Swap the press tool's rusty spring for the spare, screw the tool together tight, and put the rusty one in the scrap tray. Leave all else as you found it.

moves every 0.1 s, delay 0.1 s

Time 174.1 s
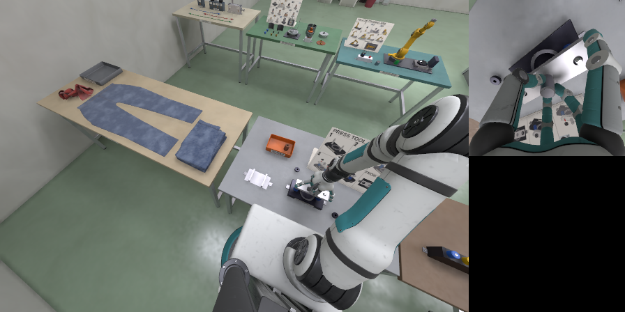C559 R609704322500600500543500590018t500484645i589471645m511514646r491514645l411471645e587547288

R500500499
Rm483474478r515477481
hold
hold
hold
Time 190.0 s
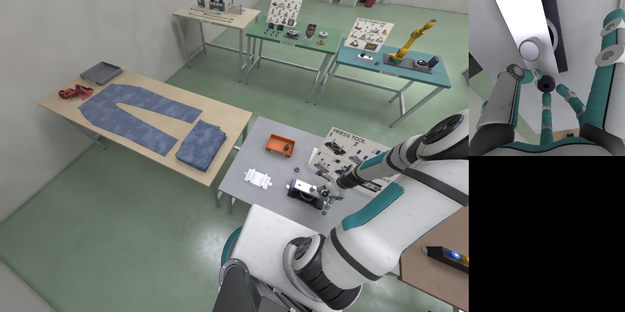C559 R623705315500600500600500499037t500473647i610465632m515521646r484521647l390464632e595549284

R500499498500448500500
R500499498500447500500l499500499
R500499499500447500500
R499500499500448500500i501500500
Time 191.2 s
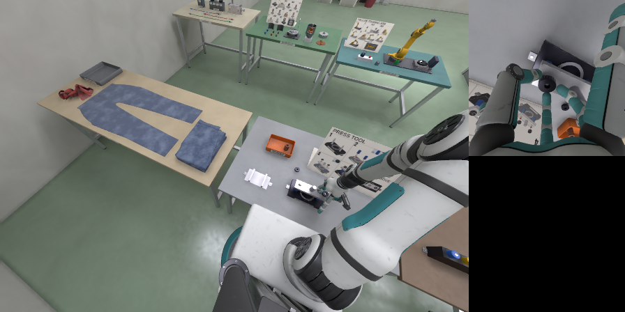C559 R623705315500600500432500574037t500473646i613463629m515522646r484521647l387464629e595549284

R500499499500446500500
R499500499500446500500
R499500499500446500500
R500501499500449500500t500503500m499498500r502497500
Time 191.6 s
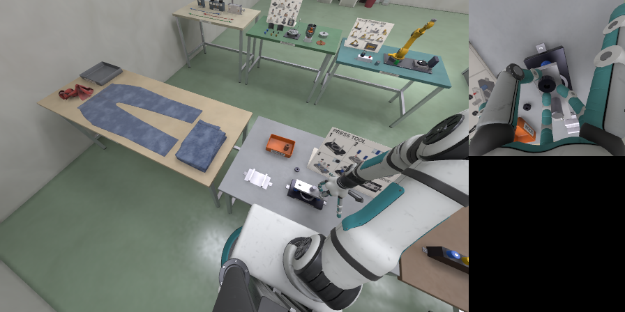C559 R623705315500600500400500504037t500473646i613463629m515522646r484521647l387464629e595549284

R500501499501456500500t500505500m498496500r503496500
R500501499501468500500r504496500
R500500498500484500500t500504500m497496500r503497500
Rt500502499m499499500r502498499
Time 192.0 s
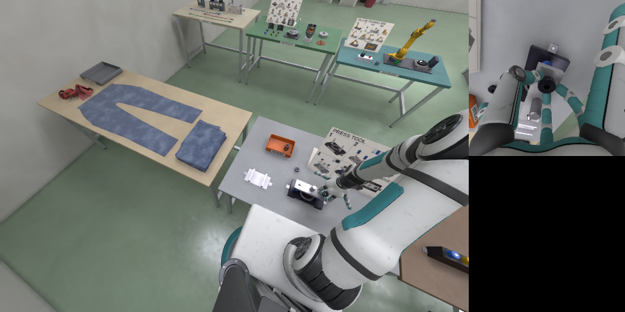C559 R623705315500600500417500444030t500477647i613463629m514519646r486518647l387464629e596549285

R500499499t500506496i497501502m497496497r505495496l504501504
Rt500509495i494502506m496495496r506493495l506502505
R500499499500507500500i494502505l506502505
R500499499500521500500i494502505l506502505
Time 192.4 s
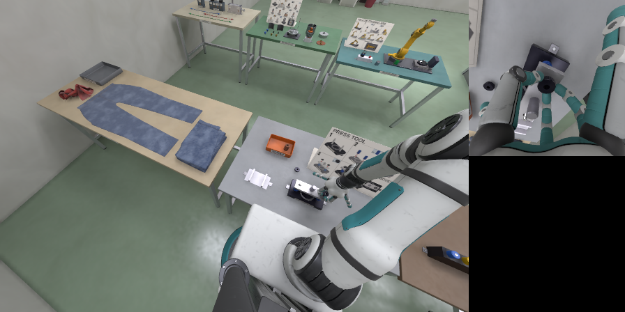C559 R623705315500600499420500440027t500478646i610464632m513517646r487518646l390464632e596549285

R500499499500535500500i494502505r505493496l506502505
R500499498500546500500t500509496i494502505m496495497r505492496l506502505
R500499498500553500500t500511495i494502504m495494497r506491495l506502504
R500498499500555500500t500512494i495501504m494493496r507490494l506502504
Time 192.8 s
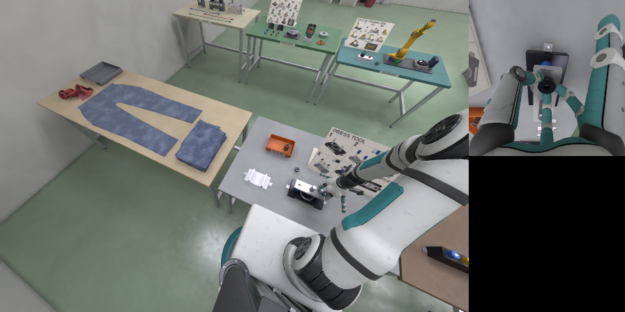C559 R623705315500600500402500483027t500479646i603467637m513517645r487518646l397467638e596550285

R500499499500555500500l505501503
R500499498500554500500i496501502l505502503
R500498498500553500500i498501501r507489494l504501502
R500499499500552500500
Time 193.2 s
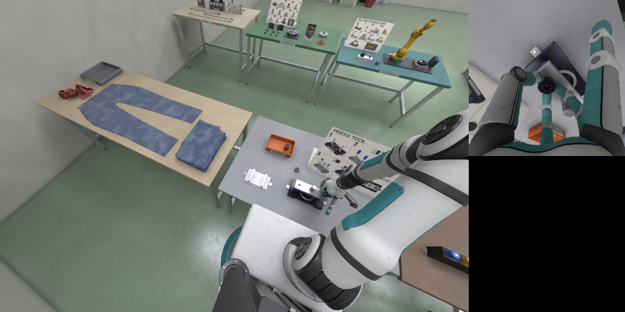C559 R623705315499600500419500559027t500479646i598468641m513517646r487518646l404469642e596550285

R500499499500552500500t500511495i497501501l503501502
R500498499500553500500l503501502
R500499499500553500500i496501502m493493496
R500499499500552500500i495502502l501500500
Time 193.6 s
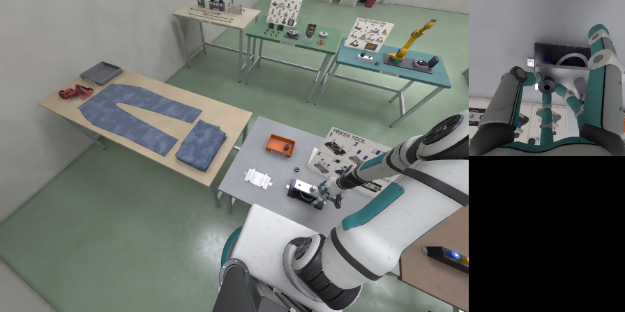C559 R623705315500600500483500599027t500479646i594469643m513517646r487518646l407470644e596549284

R500499499500552500500
R500499499500553500500
R500499499500553500500l502501500
R500499499500552500500
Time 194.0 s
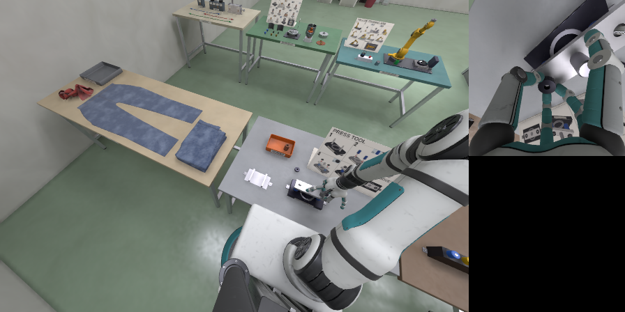C559 R623706315500600500557500582027t500479646i589471645m513517646r487517646l409470644e596550285

R500499499500552500500
R500499499500553500500
R500499499500553500500
R500499499500553500500
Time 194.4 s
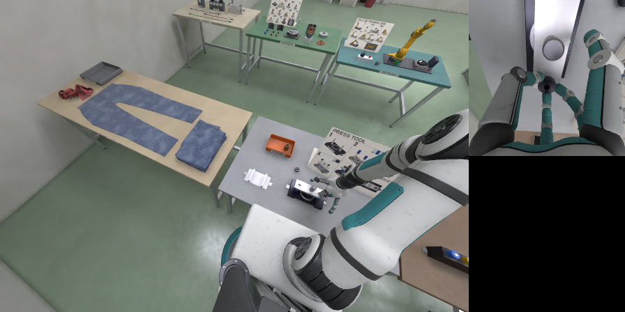C559 R623706315500600500598500519027t500479646i589471645m513517646r487517646l411471645e596550285

R500499498500553500500
R500499498500552500500
R500499499500552500500
R500499499500553500500
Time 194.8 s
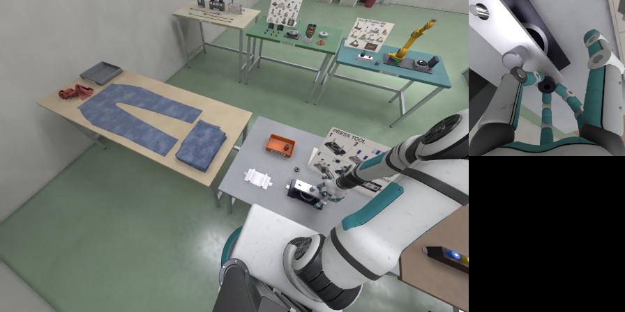C559 R623706315500600500584500445027t500479646i589471645m513517646r487517646l411471645e596550285

R500499499500553499500
R500499498500552499500
R500499498500552500500
R500499499500552500500t500509496m495495497r505492496
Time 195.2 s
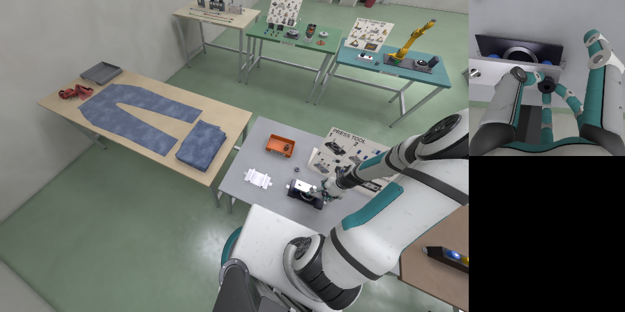C559 R623706315500600500522500402027t500479646i589471645m513517646r487517646l411471645e596550285

R500499499500546500500t500503499m498499499r502497499
R500499499500535500500t500499500m501500500r500501500
R500498498500507500500m501501500
R500498499500479500500r500501500
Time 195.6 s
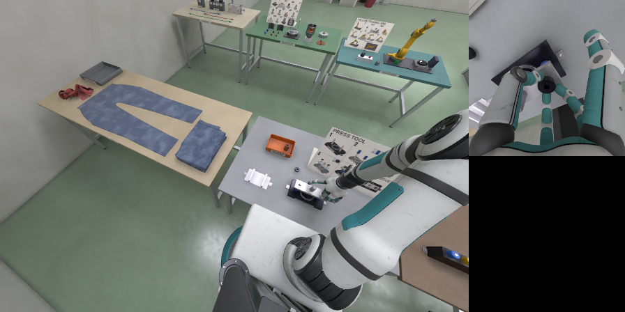C559 R623706315500600500457500410029t500478647i589471645m513517646r486518647l411471645e596550285

R500498499500460500500t500500499r499501499
R500498499500451500500t500497499i503499499m502503500r498503499l497499499
R500498499500448500500t500496500
R500498499500447500500t500497500m501502500r498502500
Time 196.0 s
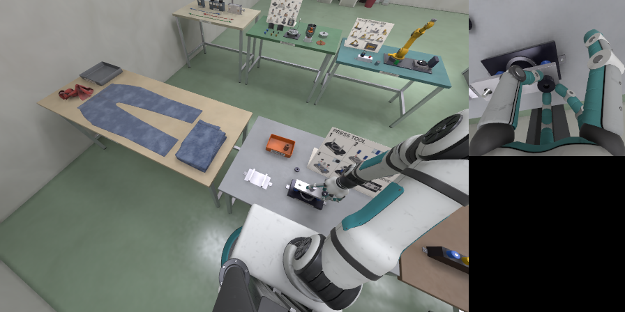C559 R623705315500600500504500400032t500476646i589471645m514519646r486519646l410471644e595549285

R500499499500447500500i510497494l490497494
R500499499500448500500i514495491m500501500l485495491
R500499499500448500500i515495490l485495490
R500499499500448501500i512496491l489496492
